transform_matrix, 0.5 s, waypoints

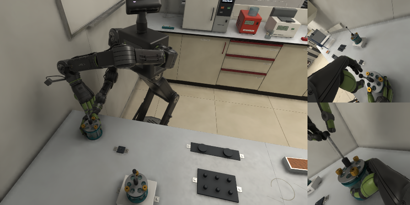R 515 86 36, 30 88 -36, 95 -28 12, 71, tips 15 11 124, 21 104 125, 4 91 126, -13 94 122, -27 93 108. L 512 83 203, 0 0 -100, -4 -100 0, 22, tips 15 -29 124, 24 -65 125, 6 -65 125, -10 -40 66, -21 -39 59. Base. Camera 726 740 824, -54 -49 -69, -68 73 1
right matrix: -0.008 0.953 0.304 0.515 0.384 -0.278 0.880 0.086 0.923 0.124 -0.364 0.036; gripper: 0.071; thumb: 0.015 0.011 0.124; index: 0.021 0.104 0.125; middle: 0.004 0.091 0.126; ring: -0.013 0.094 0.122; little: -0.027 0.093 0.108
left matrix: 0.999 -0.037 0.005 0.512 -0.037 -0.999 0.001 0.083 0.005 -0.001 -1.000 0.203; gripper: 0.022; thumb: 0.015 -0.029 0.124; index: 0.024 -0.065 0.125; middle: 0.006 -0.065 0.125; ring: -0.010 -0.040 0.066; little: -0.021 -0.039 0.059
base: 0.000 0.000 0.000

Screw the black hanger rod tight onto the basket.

right matrix: -0.012 0.952 0.306 0.515 0.389 -0.277 0.879 0.085 0.921 0.130 -0.367 0.037; gripper: 0.056; thumb: 0.015 0.035 0.121; index: 0.022 0.094 0.128; middle: 0.004 0.082 0.125; ring: -0.013 0.090 0.122
left matrix: 1.000 -0.025 0.002 0.513 -0.025 -1.000 -0.007 0.083 0.003 0.007 -1.000 0.203; gripper: 0.015; thumb: 0.015 -0.032 0.124; index: 0.024 -0.060 0.125; middle: 0.006 -0.061 0.125
